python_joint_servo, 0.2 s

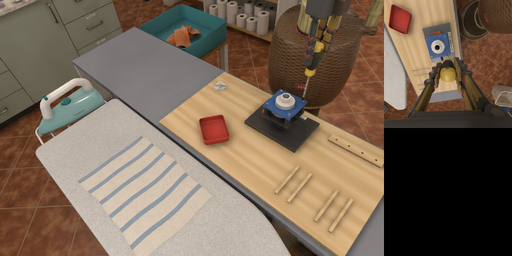R joints -3 -6 24 99 0 63 -58, 504 22 290, 0 0 -100, -87 49 0, 31. Torso joints 247. Camera 1192 33 747, -56 -35 -75, -41 90 -12
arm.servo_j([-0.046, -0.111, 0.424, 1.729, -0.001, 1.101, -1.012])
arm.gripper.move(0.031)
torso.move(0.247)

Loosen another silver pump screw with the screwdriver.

arm.servo_j([-0.046, -0.112, 0.423, 1.729, 0.001, 1.103, -0.463])
arm.gripper.move(0.022)
